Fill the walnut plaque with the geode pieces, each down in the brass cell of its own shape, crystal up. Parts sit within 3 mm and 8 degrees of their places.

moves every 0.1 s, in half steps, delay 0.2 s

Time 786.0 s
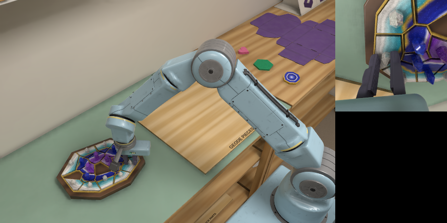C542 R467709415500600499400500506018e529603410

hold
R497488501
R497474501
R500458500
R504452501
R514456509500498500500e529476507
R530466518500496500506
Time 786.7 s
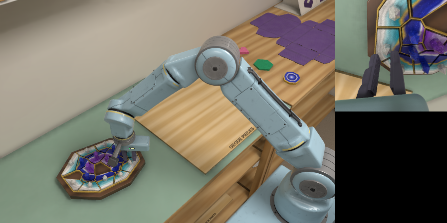C542 R467702415500600499400500506018e531601409

R553480532500494500500
R571492542500490500500
R588500554500488500500
R601502560500488500500
R606500562501488498500
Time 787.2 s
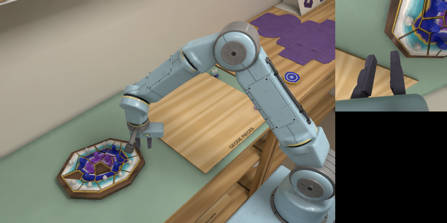C542 R483696425500600499400500499024e545591414

R608500562501488498500
R606500562500488500500
R608500564500486500500e570480529
R608500564501486498500e570484529
R604500561501488498500
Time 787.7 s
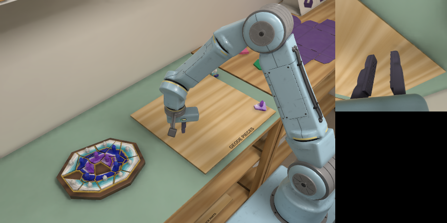C542 R509696441499600500401499488024e560585419

R606500562498488499500
R608500564500488500500
R608500564501488498500
R606500562501486498500
R606500562500486500500
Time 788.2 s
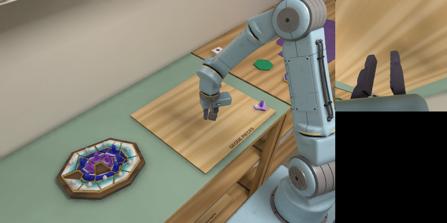C542 R539696458500600500403500476024e579581425

R608500562500488500500
R604500561500488500500e567508521
R606502563501488498500e568512524
R608506564501488498500e563516525
R599512559500488500500
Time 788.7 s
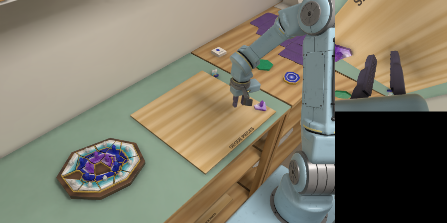C542 R568696475500600499407499464024e596582430

R585518550500490500500
R567518540500492500500
R546516527501494498500
R529512516503496499500
R512506508
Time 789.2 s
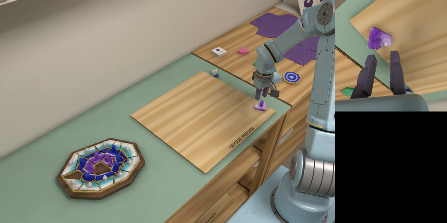C542 R591699489500600499411499455024e611587437

R503502503500500500500
hold
hold
R501510498499500502500
R501520498
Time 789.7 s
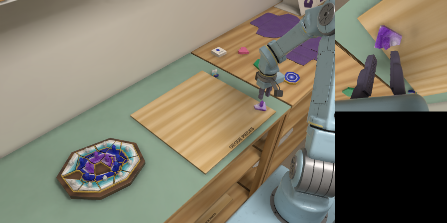C542 R594701491500600500411500454024e613589439

R501530498
R499534497
R498532499
R500526500
R502518501
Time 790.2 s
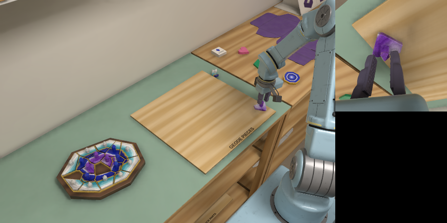C542 R594708490499600499411499453024e613591443

R502512501500500500483
R503506503
hold
hold
hold
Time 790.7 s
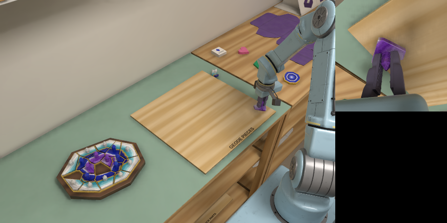C542 R594711491499600499411499454013e613594446

hold
hold
R500488500
R500472500
R495454496500502500500
R486444491500504500500
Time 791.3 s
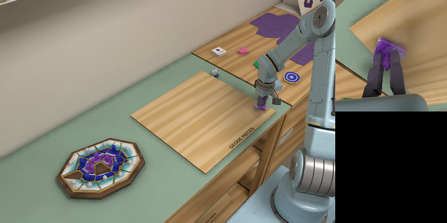C542 R594710491499600499411499454012e613593445

R466440481500508500500
R446446472500510500500
R422460460498516499500
R407480451498520499500e454480475
R394492445499522502500
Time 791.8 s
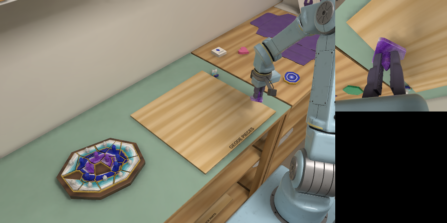C542 R585695486499600500408499460012e609585435

R394498443499522502500
R389498441500524500500
R386500442500524500500
R389500441500524500500
R391500442500524500500
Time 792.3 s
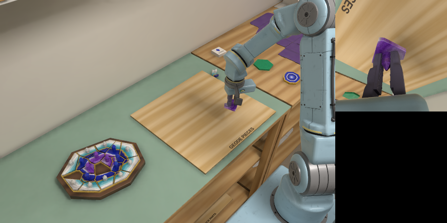C542 R556693470499600500402499481012e593581428

R390500444500524500500
R390500444497524501500
R389500441497524501500
R390500444500522500500e437514486
R388500443500524500500
